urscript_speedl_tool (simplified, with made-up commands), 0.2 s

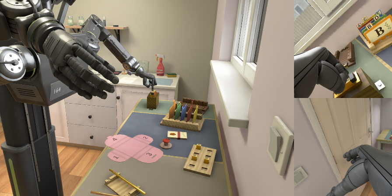R -60 88 362, 81 57 12, 16 -2 -99, 81, tips 13 -10 103, 18 89 104, 3 90 105, -11 90 102, -24 88 86. L 34 397 1276, 25 96 -10, -95 27 19, 0, tips 21 -39 69, 14 -43 105, 5 -37 66, -9 -34 57, -19 -33 53. Base. Camera 513, 0 34 94, 100 -1 0

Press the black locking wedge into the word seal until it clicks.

right: speedl(in_tool([0.000, 0.000, 0.000, 0.00, 0.00, 0.00]), a=5)
right: rq_move(0)
right: set_thumb([0.000, 0.000, 0.000])
right: set_index([0.000, 0.000, 0.000])
right: set_middle([0.000, 0.000, 0.000])
right: set_ring([0.000, 0.000, 0.000])
right: set_little([0.000, 0.000, 0.000])
left: speedl(in_tool([-0.001, 0.002, 0.003, 0.00, 0.00, 0.00]), a=5)
left: rq_move(255)
left: set_thumb([0.000, 0.000, 0.000])
left: set_index([-0.002, 0.006, -0.004])
left: set_middle([-0.001, 0.002, -0.008])
left: set_ring([0.000, 0.000, 0.000])
left: set_little([0.001, -0.001, -0.007])
set_base([0.000, 0.000, 0.00])
